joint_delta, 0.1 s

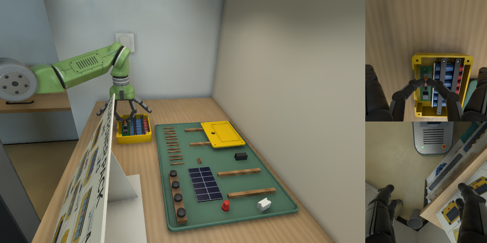R joints -20 -43 89 73 105 165 35, 377 -91 962, 0 0 -100, 0 100 0, 126, tips 18 -74 147, 18 74 147, -18 74 147, -18 -74 147. L joints 85 -43 73 72 134 125 -78, 100 509 841, -4 3 -100, 62 78 0, 126, tips 18 103 128, 18 -104 128, -18 -8 145, -18 8 144. Torso joints 730. Base. Camera 726 86 1237, -53 69 -49, 78 63 5

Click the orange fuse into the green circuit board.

R500500500499499500500500 L536528507456522532453500t500500500i500500500m500519490r500481490 B500500500
